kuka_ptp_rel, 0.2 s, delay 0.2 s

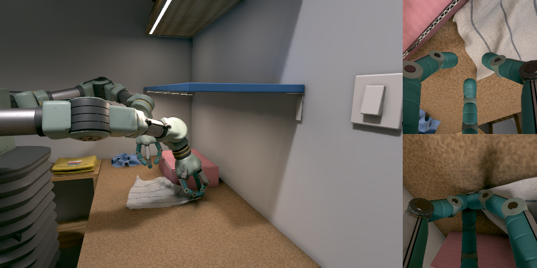R joints 93 3 -113 50 -108 67 79, 718 -30 34, 39 4 -92, -64 73 -24, 0, tips 0 -8 144, 6 0 141, -9 4 143. L joints 107 32 -114 93 -110 89 -63, 558 199 85, 10 7 -99, -8 -99 -8, 34, tips 0 25 147, 22 -12 146, -21 -12 146. Torso joints 264. Base. Camera 529 -835 385, 23 96 -17, 97 -23 1

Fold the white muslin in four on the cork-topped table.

R: PTP_REL {A1 -0.23, A2 0.22, A3 0.04, A4 0.04, A5 -0.65, A6 -1.23, A7 0.68}
R: GRIP(10.2)
L: PTP_REL {A1 -0.01, A2 -2.64, A3 0.94, A4 0.83, A5 1.60, A6 0.42, A7 -3.12}
L: GRIP(35.6)
